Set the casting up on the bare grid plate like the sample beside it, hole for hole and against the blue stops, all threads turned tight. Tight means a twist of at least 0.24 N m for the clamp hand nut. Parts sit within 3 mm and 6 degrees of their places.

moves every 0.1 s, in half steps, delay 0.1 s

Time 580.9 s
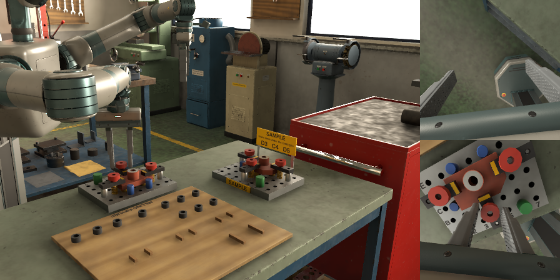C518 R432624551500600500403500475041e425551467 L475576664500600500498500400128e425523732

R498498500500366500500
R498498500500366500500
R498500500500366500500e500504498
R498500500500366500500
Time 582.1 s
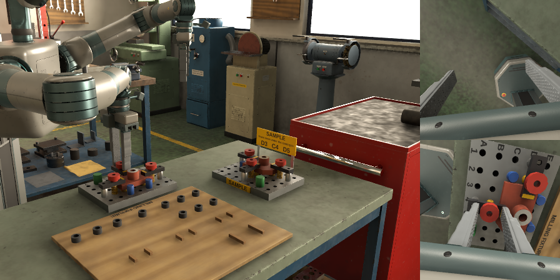C518 R433624551500600500571500430041e425553466 L475576664500600500498500400128e425523732

hold
R498498500
R498498500500500500500
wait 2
R498498500500542500490
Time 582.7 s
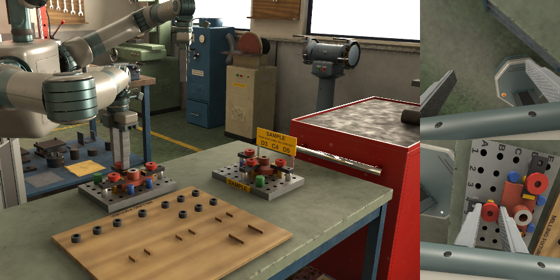C518 R432624551500600500572500430031e425553466 L475576664500600500498500400128e425523732

R500498500500586500500
R500498500500618500500
R500498500500626500500e500494498
R500498498500628500500
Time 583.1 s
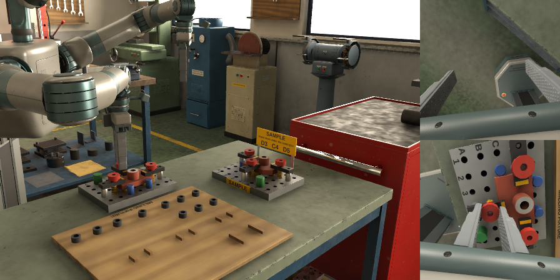C518 R432624551500600500530500405031e425553466 L475576664500600500498500400128e425523732

R500498498500628500500
R500498498500628500500
R500498498500628500500e500498500
R500498498500630500500
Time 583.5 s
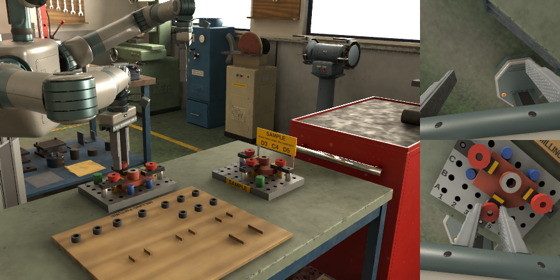C518 R432624551500600500456500410031e425552466 L475576665500600500498500400128e426523732

R500498498500630500500e500492502
R500498498500628500500
R498498498500628500500
R498498498500628500500e500496500
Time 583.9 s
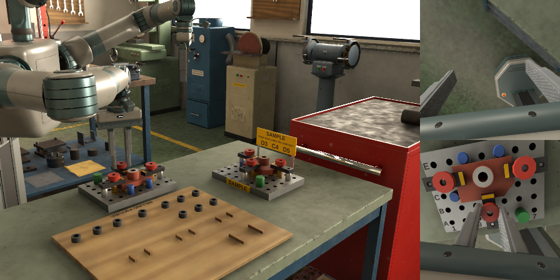C518 R432624551500600500406500467031e426551467 L475576665500600500498500400128e426523732

R498498498500628500500
R498498498500628500500
R498498498500628500500e500496502
R498498498500628500500
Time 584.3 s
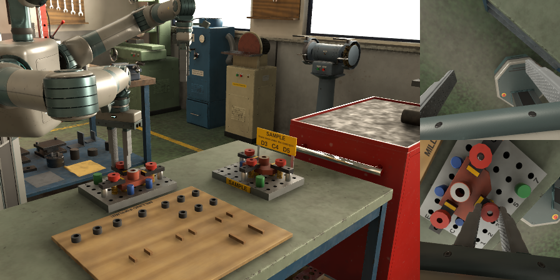C518 R432624551500600500409500542031e426551467 L475576665500600500498500400128e426523732

R498498498500628500500
R498498498500628500500e498496496
R498498498500630500500
R498498498500630500500
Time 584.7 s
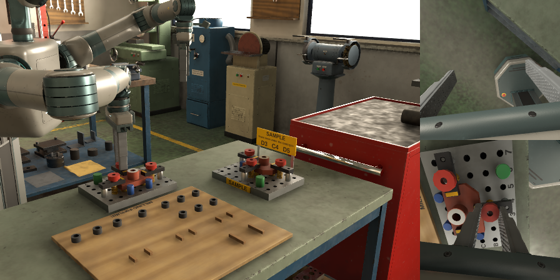C518 R432625551500600500464500593031e426551467 L475576665500600500498500400128e425523732

R498498498500630500500e500496502
R498498498500628500500
R498498498500622500500
R498498500500588500500
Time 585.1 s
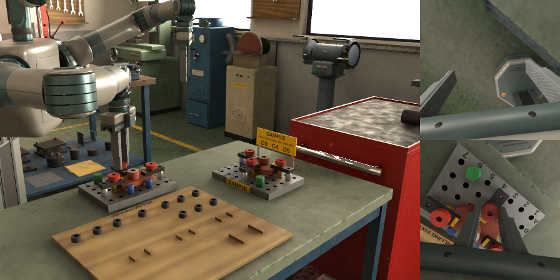C518 R432625551500600500539500592031e425550467 L475576665500600500498500400128e426523732

hold
hold
hold
hold
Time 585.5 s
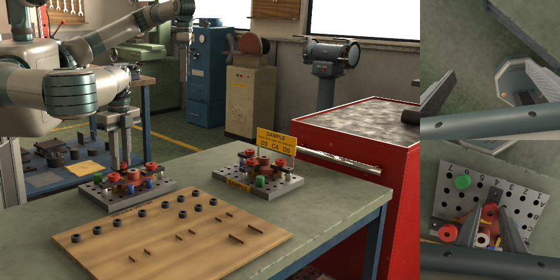C518 R432625551500600500562500578031e425550467 L475576664500600500498500400128e426523732

R498498498500504500510
hold
hold
R498498500
R498496502
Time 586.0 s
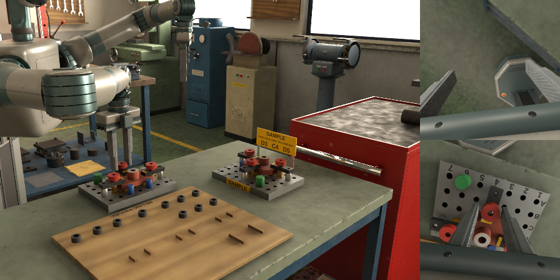C518 R432625551500600500564500577041e425550466 L475576664500600500498500400128e426523732

R498480502e500482504
R498460500500500500530
R500430498
R506408492500500500540
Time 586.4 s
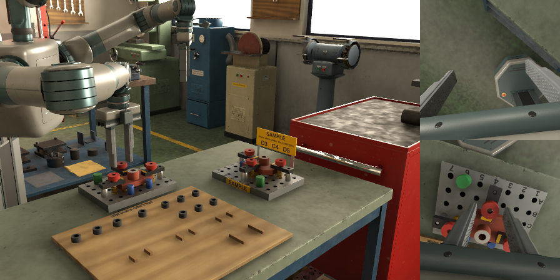C518 R432621551500600500564500577064e425548467 L475576664500600500498500400128e426523732

R517396479500500500540
R529400467500500500539
R534420463
R531444465e473478485
